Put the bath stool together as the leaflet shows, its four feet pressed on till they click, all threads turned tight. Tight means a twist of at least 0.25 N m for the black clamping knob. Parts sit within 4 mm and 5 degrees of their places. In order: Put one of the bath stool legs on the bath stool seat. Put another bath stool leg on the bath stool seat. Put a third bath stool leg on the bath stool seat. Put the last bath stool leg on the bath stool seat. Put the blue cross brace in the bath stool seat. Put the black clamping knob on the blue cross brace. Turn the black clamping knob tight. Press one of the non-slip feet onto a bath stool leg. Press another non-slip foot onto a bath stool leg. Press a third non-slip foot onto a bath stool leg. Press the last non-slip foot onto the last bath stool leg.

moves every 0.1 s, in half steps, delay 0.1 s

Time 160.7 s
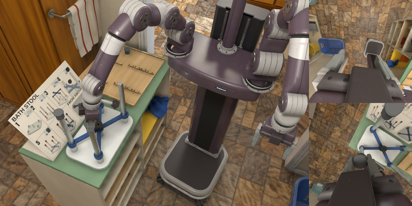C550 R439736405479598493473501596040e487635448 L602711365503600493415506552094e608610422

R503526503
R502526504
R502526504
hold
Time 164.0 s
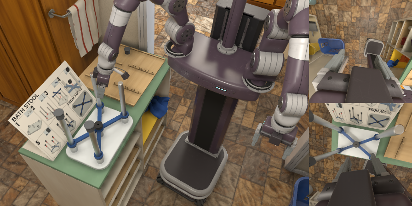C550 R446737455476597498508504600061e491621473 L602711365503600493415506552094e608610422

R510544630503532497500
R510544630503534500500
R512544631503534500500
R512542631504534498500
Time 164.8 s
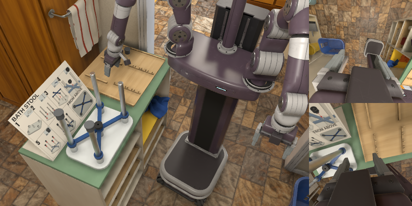C550 R450756508481598510552501585072e488635499 L602711366502600493415506552094e608610422

R515540631504534498500
R513540629503532500500
R513540629503532500500
R513540629503532500500
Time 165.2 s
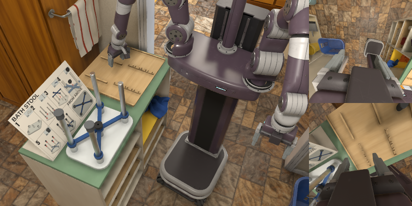C550 R453765534485598515571500571072e486644515 L602711366502600493415506552094e608610422

R513542629503530500500
R514542628503528500500
R514542628503528500500
R513540627503528500500
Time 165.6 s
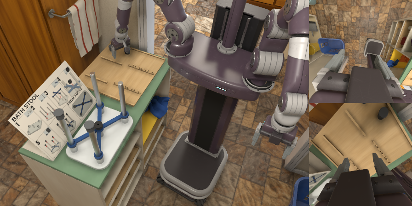C550 R456774559489598517584500554072e483653533 L602711366502600493415506552094e608610422

R512540628503526500500e493550591 Le500502500
R513542629503526500500
R513542627502526501500
R512544615502522501500
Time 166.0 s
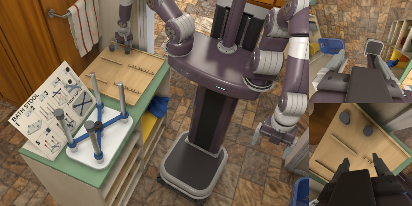C550 R459783585493598519593499537072e481663552 L602711366502600493415506552094e608610422

R511546598503518503500
R508544562503512503500
R505534528
R502520507
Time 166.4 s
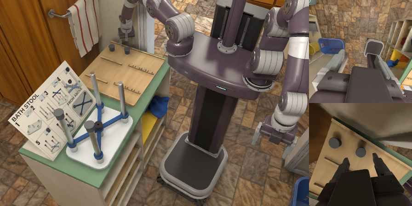C550 R461793604495598519597500525072e486679560 L603711366502600493415506552094e608610422

hold
hold
hold
hold
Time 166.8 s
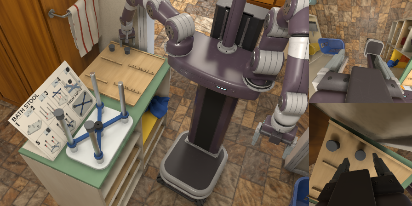C550 R461796605494598520597500525072e486682561 L602711366503600493415506552094e608610422

hold
R500498497
R500498494
hold
hold
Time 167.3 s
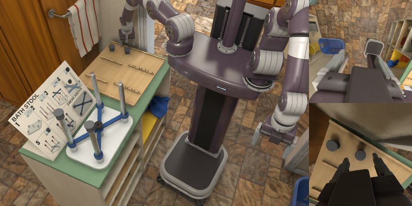C550 R461796605494598520597500525072e486682560 L602711366503600493415506552094e608610422

hold
R497512500500502500484
R496528502498502499500
R497542503
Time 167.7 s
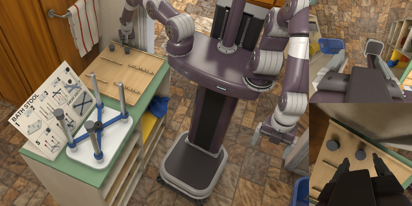C550 R460797605494598520597500524068e486683560 L602711366503600493415506552094e608610422

R499546502
R501546498
R501534498
R501518498
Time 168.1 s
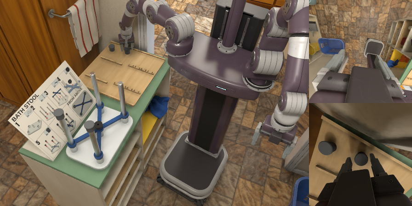C550 R460806605495598519597500524056e486694559 L602711366503600493415506552094e608610422

hold
hold
R500498500500500500460
R501498498500500500460
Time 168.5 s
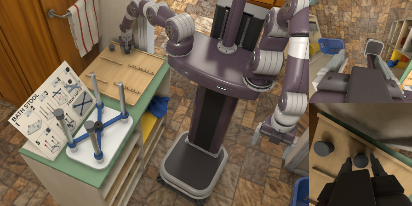C550 R460809605495598520597500524056e487697559 L602711366503600493415506552094e608610422

R501498498500500500460
R501498498502500501490
R501498498502500501490
R501498498500500500490
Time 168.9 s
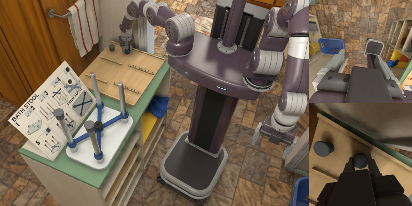C550 R460809606495598520597500524040e487697559 L602711366503600493415506552094e608610422

hold
hold
hold
hold
R501484498
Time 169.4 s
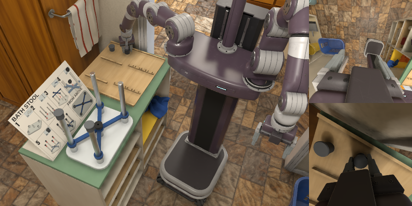C550 R460809606495598520597500524040e487697559 L602711366503600493415506552094e608610422

R500468497
R500446494
R497432482500498500500
R492426451500494500500
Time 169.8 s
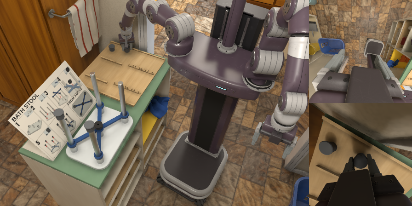C550 R460803605495598520597500524040e486690560 L602711366503600493415506552094e608610422

R485428419498488499500
R479430398498484499500
R477432391498484499500
R477434388498482499500
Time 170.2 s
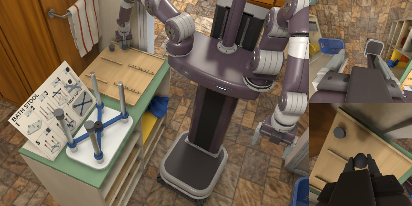C550 R457788592493598520595500531040e481670555 L603711366503600493415506552094e608610422

R478432387497480497500
R480434385497478497500
R481436387497478500500
R481436387497476500500
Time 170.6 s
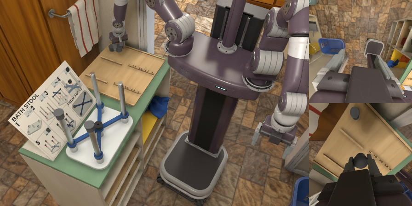C550 R451774570491598519590499544040e477654541 L602711366503600493415506552094e608610422

R480434388498476499500
R480434388498474499500
R480434388498472499500
R480434388497470500500
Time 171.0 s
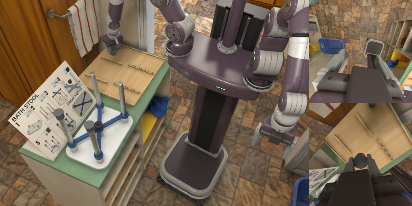C550 R446760548488598518581499559040e477640524 L602711366503600493415506552094e608610422

R480434388497470500500
R480434388498468499500
R479434390498468499500
R479436390498468499500
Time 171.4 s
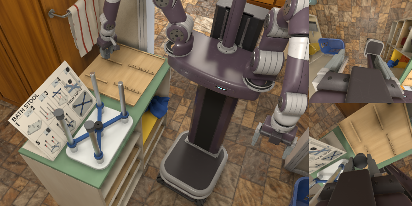C550 R441746525485598515567499574040e479627509 L602711366503600493415506552094e608610422

R480436391498470499500
R480434391497470500500
R480432388496468499500
R480432391498468499500
